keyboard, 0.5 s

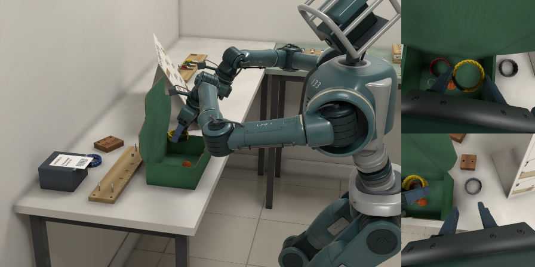R 14 801 1959, -46 89 -1, -3 0 100, 43. L -69 828 1818, -42 89 15, 34 0 94, 66. Base. Camera 1739, 0 41 91, 100 0 0

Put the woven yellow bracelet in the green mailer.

L> a10 f67 w3 x6
